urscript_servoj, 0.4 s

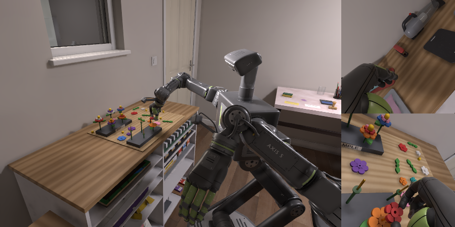R joints 108 54 -103 118 72 -112 129, 434 -307 111, 0 -1 -100, 33 -95 1, 12, tips 17 28 107, 18 64 107, 7 45 64, -10 43 57, -22 42 51. L joints 82 93 -44 124 76 -107 62, 336 456 236, 0 0 -100, -77 -64 0, 96, tips 15 12 123, 21 -106 124, 4 -106 125, -13 -107 122, -28 -104 102. Torso joints 363. Base. Camera 449 826 637, -10 -91 -40, -99 10 1
servoj([1.8828, 0.9435, -1.7935, 2.0671, 1.2547, -1.9552, 2.2523]) # right
rq_move(223) # right
set_thumb([0.017, 0.028, 0.107]) # right
set_index([0.018, 0.064, 0.107]) # right
set_middle([0.007, 0.045, 0.064]) # right
set_ring([-0.010, 0.043, 0.057]) # right
set_little([-0.022, 0.042, 0.051]) # right
servoj([1.4342, 1.6274, -0.7671, 2.1688, 1.3288, -1.8697, 1.0768]) # left
rq_move(0) # left
set_thumb([0.015, 0.012, 0.123]) # left
set_index([0.021, -0.106, 0.124]) # left
set_middle([0.004, -0.106, 0.125]) # left
set_ring([-0.013, -0.107, 0.122]) # left
set_little([-0.028, -0.104, 0.102]) # left
set_torso([0.363])
set_base([0.000, 0.000, 0.0000])

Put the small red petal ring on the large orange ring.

servoj([1.9023, 0.9276, -1.8674, 2.0714, 1.2604, -1.9006, 2.2915]) # right
rq_move(230) # right
set_thumb([0.017, 0.029, 0.106]) # right
set_index([0.018, 0.062, 0.106]) # right
set_middle([0.007, 0.044, 0.065]) # right
set_ring([-0.010, 0.042, 0.057]) # right
set_little([-0.021, 0.042, 0.052]) # right
servoj([1.4354, 1.6257, -0.7653, 2.1669, 1.3296, -1.8726, 1.0755]) # left
set_torso([0.362])
set_base([0.000, 0.000, -0.0004])
